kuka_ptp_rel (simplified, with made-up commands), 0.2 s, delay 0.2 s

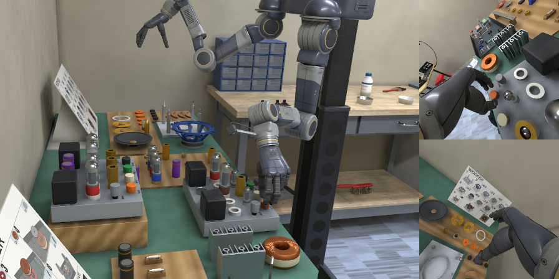R joints 11 63 23 89 -4 -115 -32, 541 -376 375, 0 0 -100, 100 0 0, 96, tips 15 -12 123, 21 106 124, 4 106 125, -13 107 122, -28 104 102. L joints 27 7 13 98 -31 -79 50, 337 514 77, 0 2 -100, 0 -100 -2, 30, tips 16 -25 124, 24 -69 125, 6 -70 125, -10 -42 59, -22 -41 53. Torso joints 694. Base. Camera 774 1481 595, -25 -91 -33, -97 25 6

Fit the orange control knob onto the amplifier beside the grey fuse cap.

L: GRIP(31.5)
L: SET_ring({ring_x 0.0, ring_y -0.5, ring_z 1.1})
L: SET_little({little_x 0.4, little_y 0.4, little_z 2.1})
